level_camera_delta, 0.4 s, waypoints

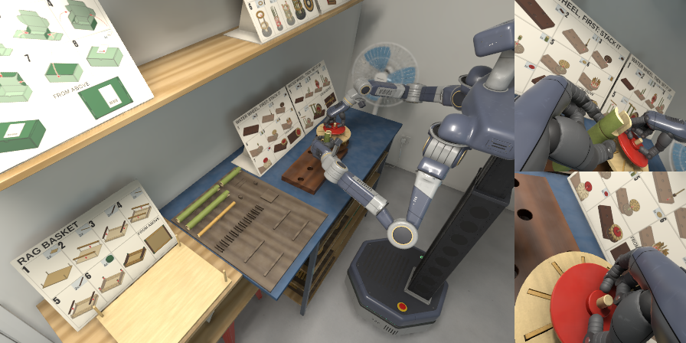R 363 849 1244, 1 100 -5, -100 1 -5, 17, tips 16 22 107, 18 63 108, 7 44 65, -10 43 57, -22 41 52. L 284 763 1038, 51 17 84, 85 0 -52, 12, tips 15 -29 124, 15 -66 125, 7 -45 63, -10 -43 56, -22 -42 51. Base. Camera 990, -2 67 74, 100 2 0

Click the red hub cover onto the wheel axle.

R500512499488500499485t500502498i501494498m500500500r500500500l501499500 L500500500500500500488t502489497i502511497m500500500r500500500l501501500 B500500500
